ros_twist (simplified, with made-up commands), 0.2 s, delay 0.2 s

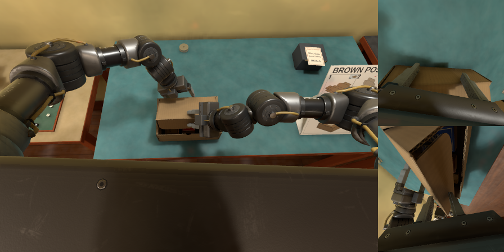R 398 4 153, 36 60 -72, -87 -5 -48, 36. L 545 52 60, 7 -31 -95, 5 -95 31, 100. Base. Camera 109 2 745, 40 1 -92, 3 -100 0

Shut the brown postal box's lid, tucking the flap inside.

right_twist: {linear: {x: -0.017, y: -0.003, z: -0.045}, angular: {x: 0.02, y: -0.38, z: -0.03}}
right_gripper: {position: 0.033}
left_twist: {linear: {x: 0.000, y: 0.000, z: 0.000}, angular: {x: 0.00, y: 0.00, z: 0.00}}
left_gripper: {position: 0.100}
cmd_vel: {linear: {x: 0.000, y: 0.000}, angular: {z: 0.00}}
